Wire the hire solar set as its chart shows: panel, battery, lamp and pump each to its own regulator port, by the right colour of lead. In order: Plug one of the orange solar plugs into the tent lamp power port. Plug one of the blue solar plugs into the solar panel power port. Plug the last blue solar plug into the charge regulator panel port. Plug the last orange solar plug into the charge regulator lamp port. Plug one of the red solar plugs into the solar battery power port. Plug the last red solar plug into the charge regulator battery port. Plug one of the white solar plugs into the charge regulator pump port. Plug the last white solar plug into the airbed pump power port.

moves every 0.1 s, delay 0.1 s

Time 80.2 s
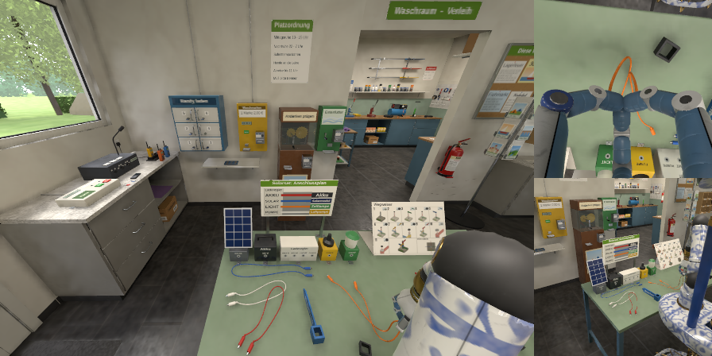C526 R611670327501600506409498541000t500492633i506505633m492503633e567549287

R511540495498501500500
R511540496498500500500
R511540496498500500500
R511540495498501500500
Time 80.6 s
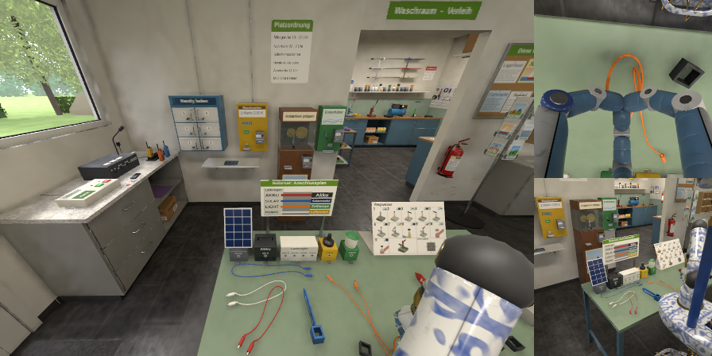C526 R616688324500600503409499542000t500492633i506505633m492503633e578559294

R510538496
R510534496499500499500
R507526497
R505518498
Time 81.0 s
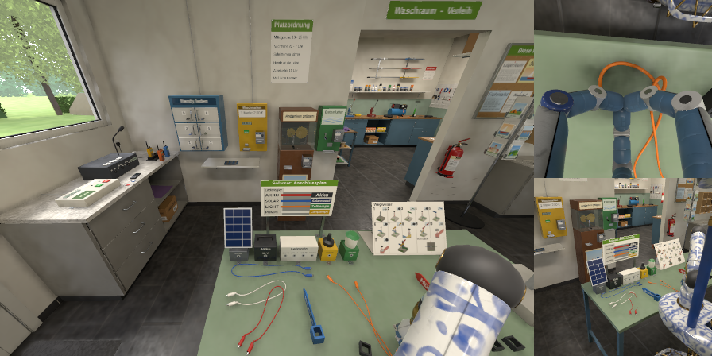C526 R621705322499600500410499543000t500492633i506505634m492503633e588571300

R502509499
hold
hold
hold
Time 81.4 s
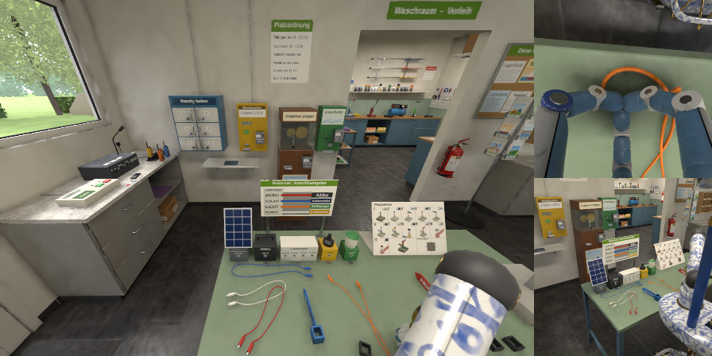C526 R622710321500600500409500542000t500492633i506505634m492503633e591575301

hold
hold
Rt500506495i492494493m510496493
Rt500499497i500499496m502500496
